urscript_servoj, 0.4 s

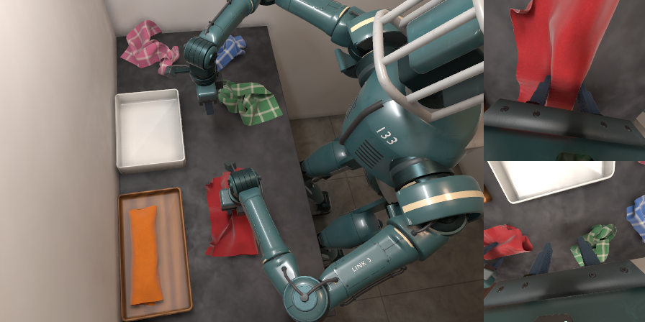R joints 90 47 -87 99 93 -95 52, 461 -218 167, -7 -1 -100, 0 -100 1, 50. L joints 76 25 -97 102 -105 80 -12, 406 59 22, 0 0 -100, -100 0 0, 48. Torso joints 323. Camera 511 372 1063, -12 -40 -91, -99 15 6
servoj([1.5759, 0.8194, -1.5259, 1.7344, 1.6316, -1.6667, 0.9153]) # right
rq_move(140) # right
servoj([1.3270, 0.4412, -1.6912, 1.7755, -1.8324, 1.4036, -0.2008]) # left
rq_move(143) # left
set_torso([0.323])

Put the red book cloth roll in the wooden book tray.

servoj([1.3578, 0.4488, -1.6667, 1.7807, -1.7968, 1.4325, -0.2140]) # left
rq_move(166) # left
